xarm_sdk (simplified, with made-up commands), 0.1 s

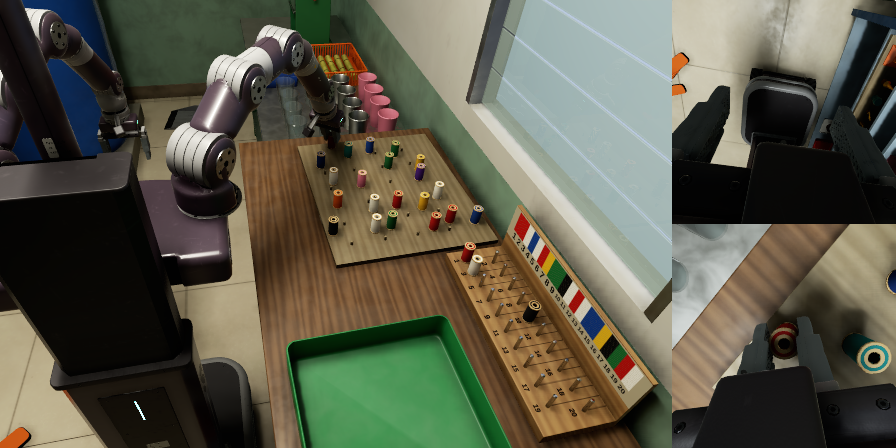R 525 -554 54, 33 -26 -91, -62 -79 0, 25. L 515 51 55, 0 0 -100, 0 -100 0, 94. Base. Camera -704 -254 862, 70 -19 -68, -22 -97 5
right.set_servo_cartesian([525.3, -554.1, 54.1, -180.0, -24.7, -38.0])
right.set_gripper_position(225)
left.set_servo_cartesian([514.7, 51.1, 54.7, -180.0, 0.1, 0.0])
left.set_gripper_position(850)
base.move(0.0, 0.0, 0.0)

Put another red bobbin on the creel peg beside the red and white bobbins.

right.set_servo_cartesian([525.3, -554.8, 59.0, -179.9, -24.7, -38.0])
right.set_gripper_position(193)
left.set_servo_cartesian([514.6, 51.2, 54.7, -180.0, 0.0, 0.0])
